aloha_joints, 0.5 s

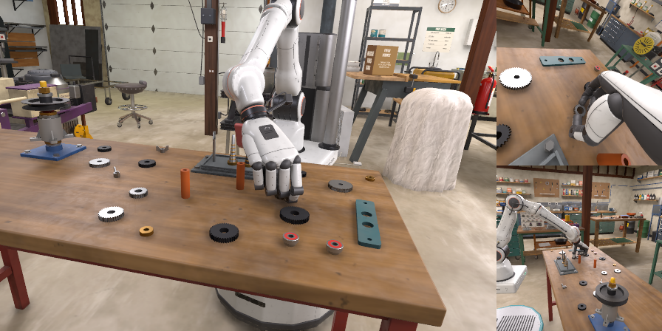R joints -7 18 106 35 48 -86, 607 201 -3, -10 9 -99, 64 77 0, 11, tips 25 42 154, 25 89 156, 9 61 99, -14 57 89, -30 56 80. Torso joints 357. Base. Camera 1264 430 334, -84 -41 -35, -46 89 5
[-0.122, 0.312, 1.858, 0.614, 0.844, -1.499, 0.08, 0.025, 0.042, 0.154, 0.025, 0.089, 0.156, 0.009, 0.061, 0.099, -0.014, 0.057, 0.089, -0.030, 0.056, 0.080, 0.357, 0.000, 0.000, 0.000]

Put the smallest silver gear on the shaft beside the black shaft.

[-0.120, 0.295, 1.849, 0.587, 0.866, -1.479, 0.00, 0.025, 0.052, 0.151, 0.027, 0.079, 0.152, 0.009, 0.062, 0.091, -0.014, 0.058, 0.082, -0.030, 0.058, 0.074, 0.357, 0.000, 0.000, 0.000]
